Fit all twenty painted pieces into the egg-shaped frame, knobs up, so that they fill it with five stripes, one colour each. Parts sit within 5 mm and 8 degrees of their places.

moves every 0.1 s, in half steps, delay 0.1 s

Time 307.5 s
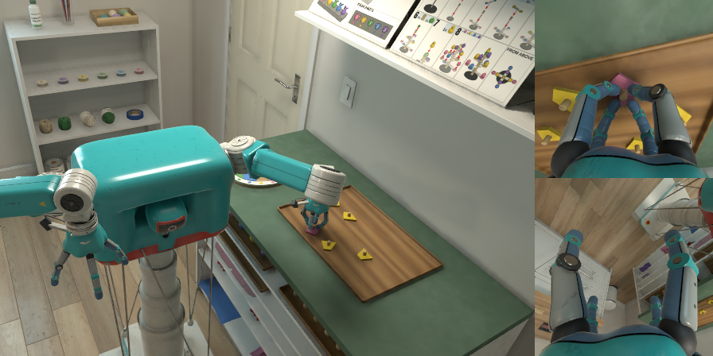C534 R420689427500600500587500549126t500427623i572500623m500572623r428500623e349648427 L563761566500600500410500543018t500516623i516500623m500484623r484500623e553672503

Lt500495500i495500500m500506500r505500500
L498498500t500495500i495500500m500506500r505500500
Li495500500m500506500r505500500
Lt500499499i498500499m500503498r502500499
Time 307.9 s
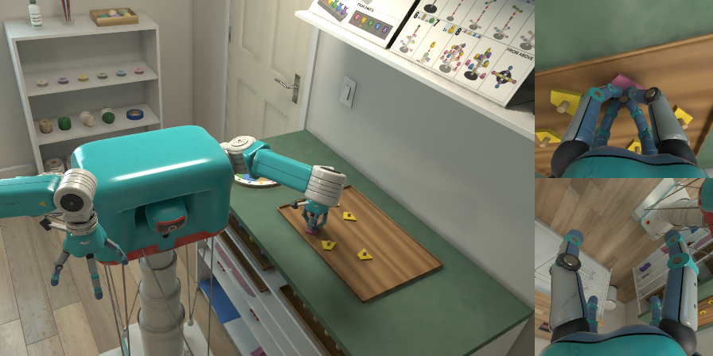C534 R420688427500600500587500549126t500427623i572500623m500572623r428500623e349648427 L563761566500600500410500543009t500511623i512500624m500488624r488500623e553673503

Lt500495496i492500495m500510494r508500495
Lt500490494i485500491m500517489r515500491
Lt500487492i482500488m500520487r518500488
L500492502i483500489m500519488r517500489
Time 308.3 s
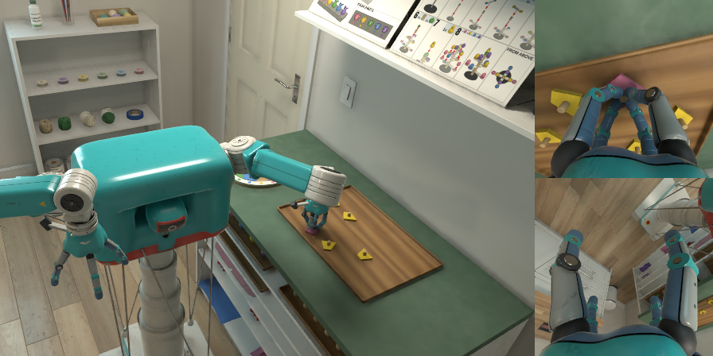C534 R420689427500600500587500549126t500427623i572500623m500572623r428500623e349648427 L563761566500600500410500543007t500510623i511500623m500490623r490500623e553673503

L500486502i483500490r517500490
L499476504t500488494
L498466509500502500500
L495456525500504500500
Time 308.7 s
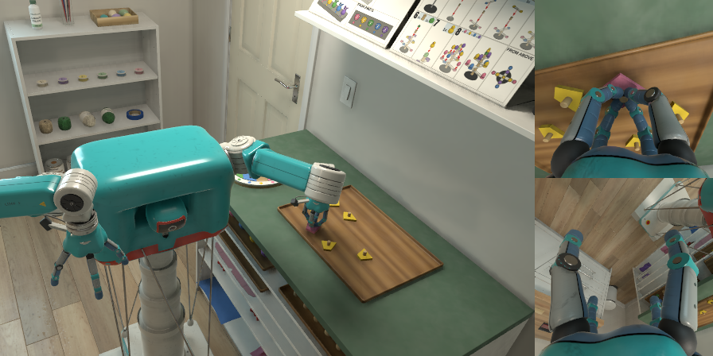C534 R420689427500600500587500549126t500427623i572500623m500572623r428500623e349648427 L563759566500600500410500543006t500510622i510500622m500490623r490500623e553671503

L490450545500508500500
L484452570500516500500
L478460591500524500500
L471476609500530500500e565496600
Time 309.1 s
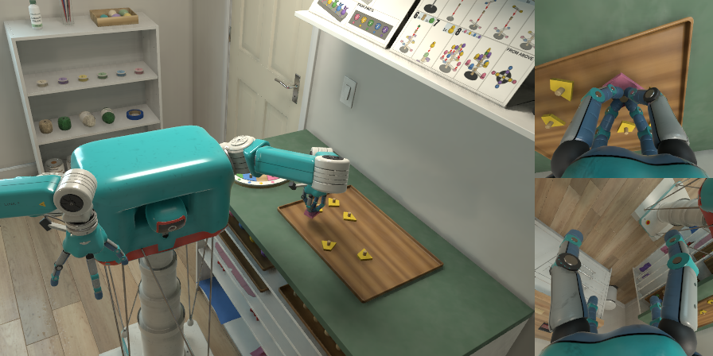C534 R420689427500600500587500549126t500427623i572500623m500572623r428500623e349648427 L560748578500600500414500551006t500510623i510500622m500490623r490500623e557667509

L466488616500536502500e564502616
L463496617500540502500
L460498613500542500500
L456498612500542500500
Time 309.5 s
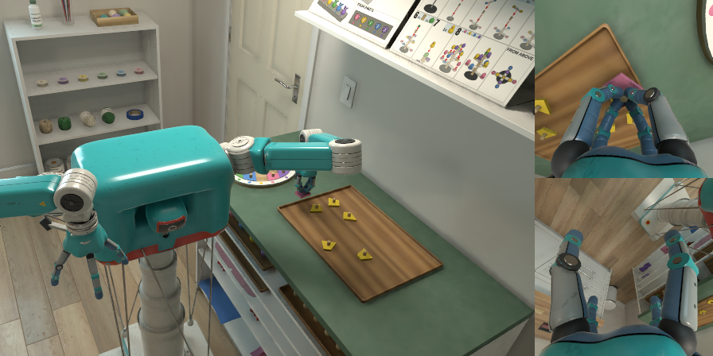C534 R420688427500600500587500549126t500427623i572500623m500572623r428500623e349648427 L553746603500600500431500572006t500510623i510500622m500490623r490500623e570667534

L452496613500542502500
L447496611502542502500
L445498610502542500500
L444502606500538500500
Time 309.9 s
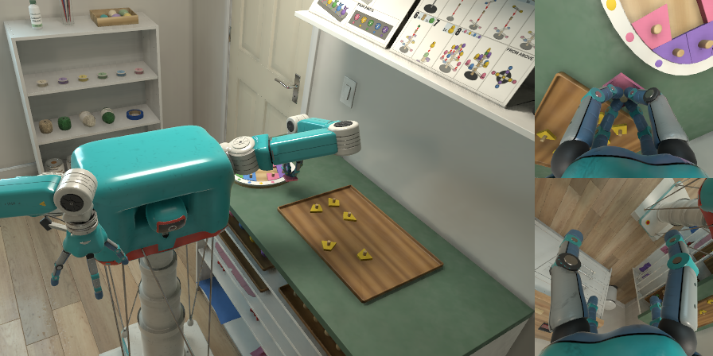C534 R420688427500600500587500549126t500427623i572500623m500572623r428500623e349648427 L542746627500600500457500590006t500510623i510500622m500490623r490500623e573668562

L442508602500534500500
L449518587500526500500
L456526569502520500500
L470528546502512500500
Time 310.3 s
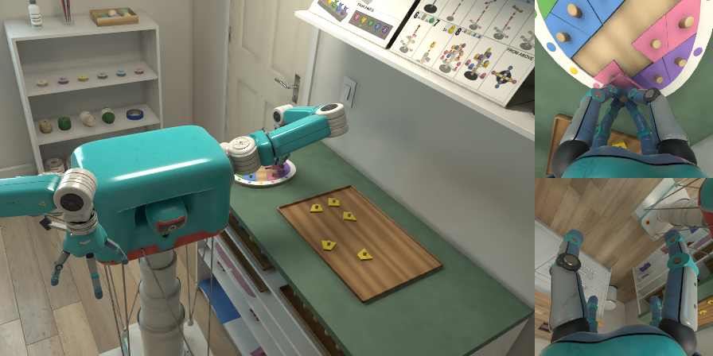C534 R420688427500600500587500549126t500427623i572500623m500572623r428500623e349648427 L531749645500600499477501597006t500510623i510500622m500490623r490500623e566668588

L483528528
L492520514
L497514505
hold
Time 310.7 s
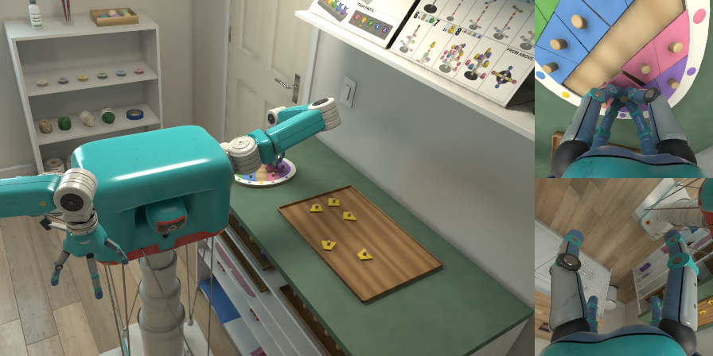C534 R420688427500600500587500549126t500427623i572500623m500572623r428500623e349648427 L527755652500600500482500598006t500510623i510500622m500490623r490500623e561668598

L500502500
hold
Lt500487492m500518489r516501490
hold
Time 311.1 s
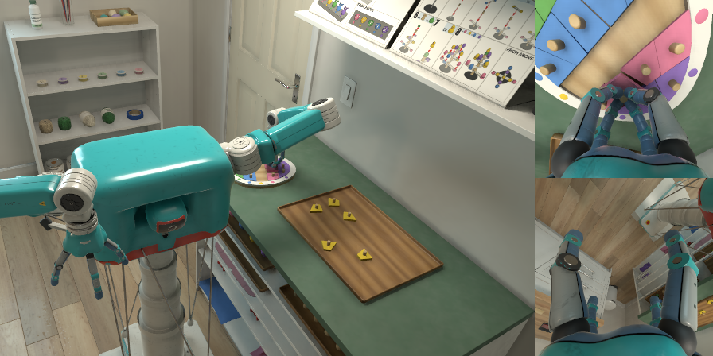C534 R420688427500600500587500549126t500427623i572500623m500572623r428500623e349648427 L527756652500600500482500598006t500510623i510500622m500490623r490500623e561668598

hold
L498500500500490500500
L496504503500480500500
L498504502500484500500
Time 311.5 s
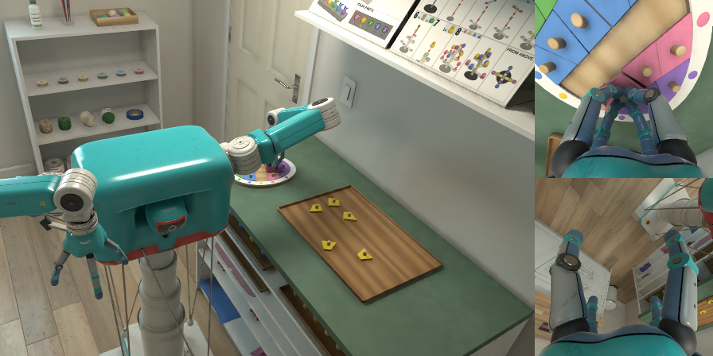C534 R420688427500600500587500549126t500427623i572500623m500572623r428500623e349648427 L527756652500600500479500598006t500510623i510500622m500490623r490500622e561668598

L500502500
hold
hold
hold
hold
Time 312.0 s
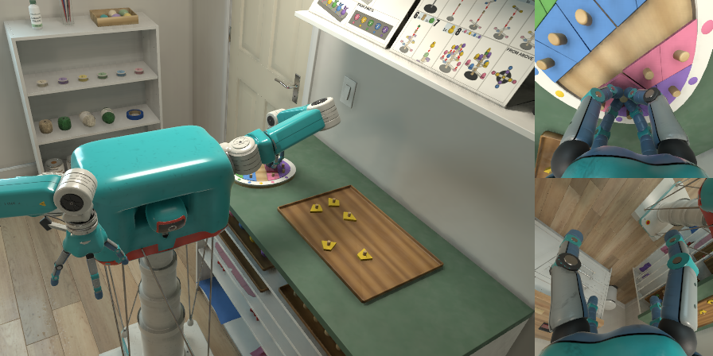C534 R420688427500600500587500549126t500427623i572500623m500572623r428500623e349648427 L526757652500600500472500596006t500510623i510500622m500490623r490500622e560668599

hold
L498506500500498500500
L498512500
L500510502
L502504502
L502502502
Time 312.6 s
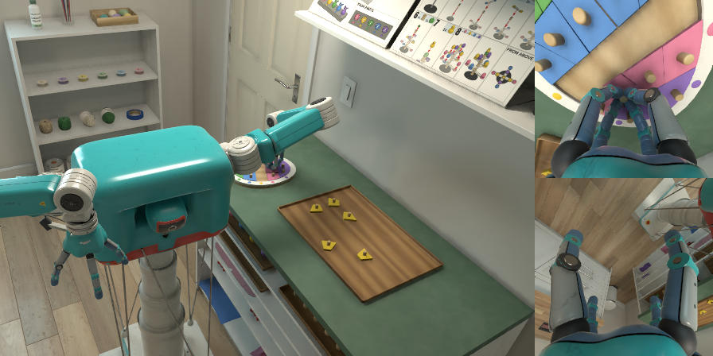C534 R420688427500600500587500549126t500427623i572500623m500572623r428500623e349648427 L526759652500600500472500596006t500510623i510500622m500490623r490500622e560668600

hold
L500500500
L500502500
hold
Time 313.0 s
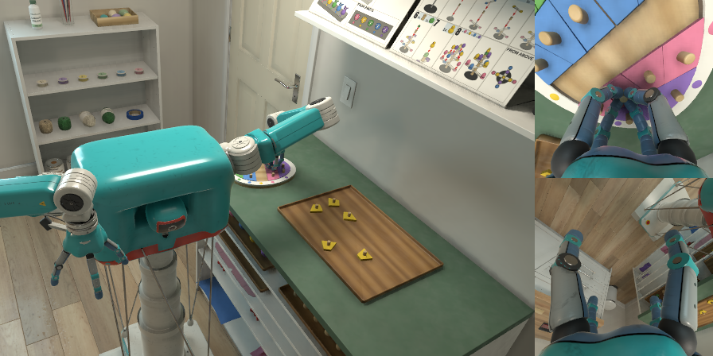C534 R420688427500600500587500549126t500427623i572500623m500572623r428500623e349648427 L527760653500600500472500596006t500510623i510500622m500490623r490500622e560668600

hold
Lt500490494i488501493m500514492r512501493
Lt500497498i496500498m500505498r504500498
Lt500501500i501500500m500499500r499500500
Lt500502500i502500500m500498500r498500500
Lt500503500i503500500m500497500r497500500
Li503500500m500497500
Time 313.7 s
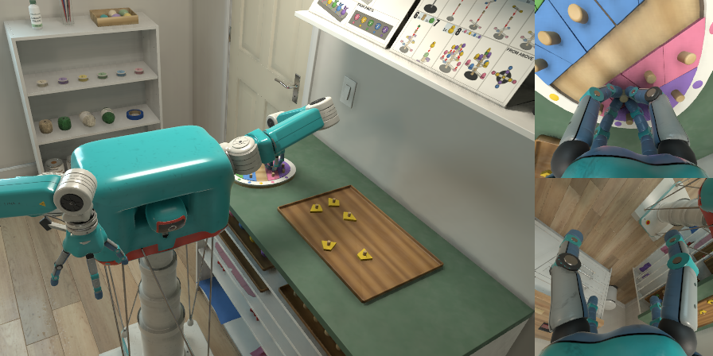C534 R420688427500600500587500549126t500427623i572500623m500572623r428500623e349648427 L527760652500600500472500596010t500512623i512500623m500488623r488500623e560668600

Lr498500500
Lt500501500i501500500m500497500
L500494500t500503500i503500500m500496500r496500500
L504482497
L511470492
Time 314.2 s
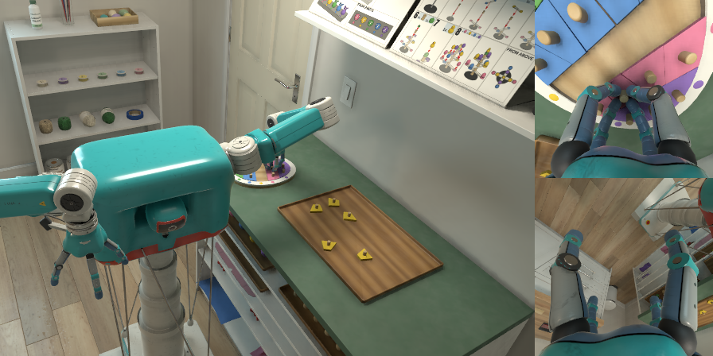C534 R420688427500600500587500549126t500427623i572500623m500572623r428500623e349648427 L527760652500600500472500596016t500515623i515500623m500485623r486500623e560668600

L523462480
L538460464
L557464447500502500500
L571472434
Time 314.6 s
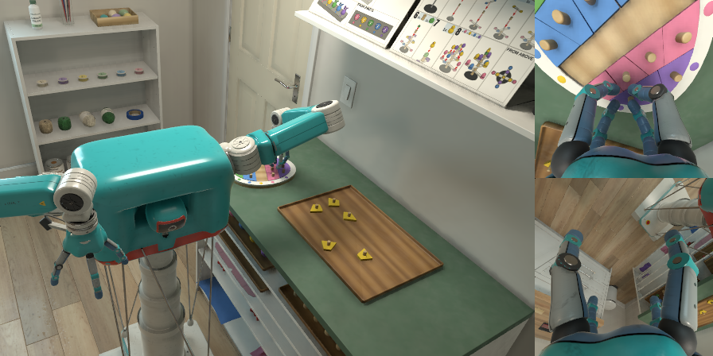C534 R420688427500600500587500549126t500427623i572500623m500572623r428500623e349648427 L532753648500600500472500596021t500517623i517500623m500483623r483500623e565667591

L582484426500504500500e535504394
L587494421
L589498419498504500500
L589498419
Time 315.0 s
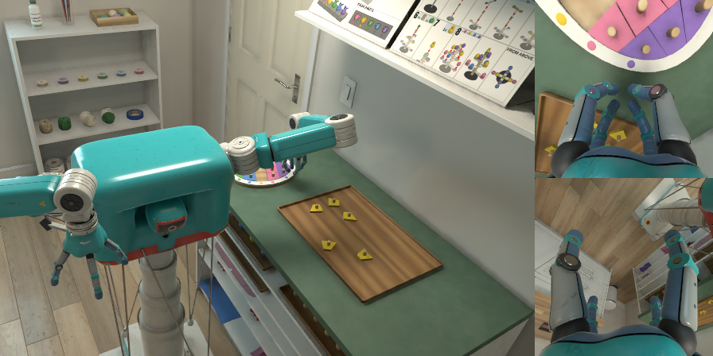C534 R420689427500600500587500549126t500427623i572500623m500572623r428500623e349648427 L549749633500600501474499597021t500517623i517500623m500483623r483500623e572668569

L589498419500504500500
L589500419500504498500
L589498419500504498500
L589498421498504500500
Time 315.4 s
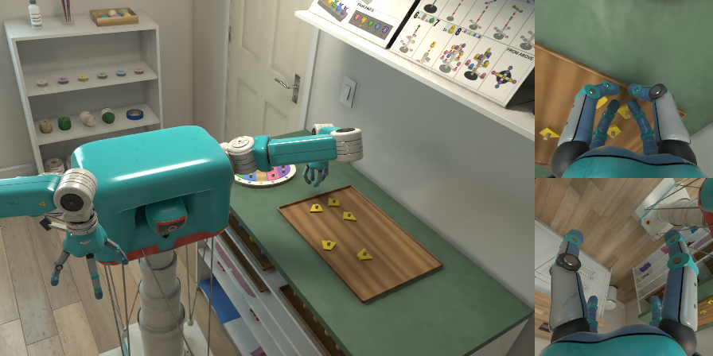C534 R420688427500600500587500549126t500427623i572500623m500572623r428500623e349648427 L568749615500600501476499597021t500517623i517500623m500483623r483500623e573667548

L587502421498504500500
L587506421
L576512429500502498500
L561518444
